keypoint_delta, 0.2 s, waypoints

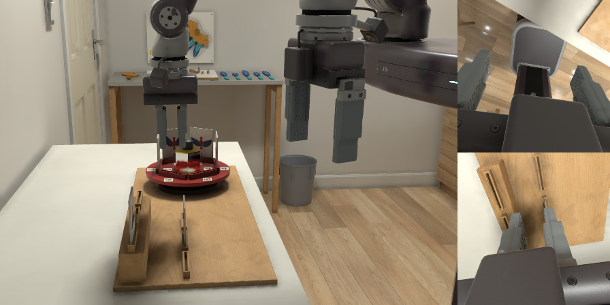R -102 258 953, 1 100 1, 100 -1 9, 24. L 113 170 635, 0 100 0, -41 0 91, 94. Base. Camera 444, 0 28 96, 100 -1 0

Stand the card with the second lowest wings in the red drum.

R480502435495500497504500498 L500500500 B500500500
